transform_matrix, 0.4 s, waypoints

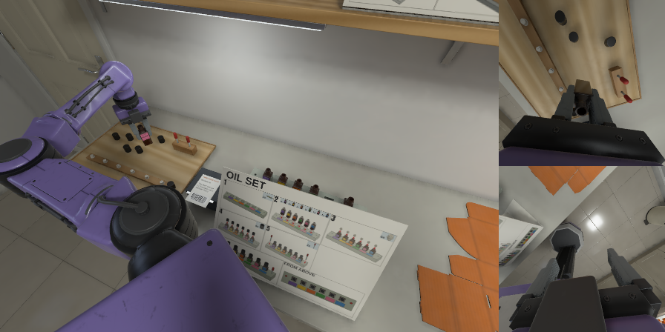R 310 -280 1242, 0 0 -100, 0 -100 0, 94. L 143 759 1023, 0 0 -100, 100 -3 0, 29. Base. Head 53 50. Camera 96 62 1536, 39 51 -77, 80 -60 0
right matrix: 1.000 -0.001 0.000 0.310 -0.001 -1.000 0.000 -0.280 0.000 0.000 -1.000 1.242; gripper: 0.094
left matrix: 0.026 1.000 -0.004 0.143 1.000 -0.026 0.001 0.759 0.001 -0.004 -1.000 1.023; gripper: 0.029
base: 0.000 0.000 0.000
head: 0.926 0.872

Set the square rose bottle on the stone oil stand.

right matrix: 1.000 0.000 0.000 0.310 0.000 -1.000 0.001 -0.280 0.000 -0.001 -1.000 1.242
left matrix: 0.617 0.787 0.002 0.257 0.787 -0.617 -0.003 0.670 -0.001 0.003 -1.000 1.023; gripper: 0.020
head: 0.925 0.872
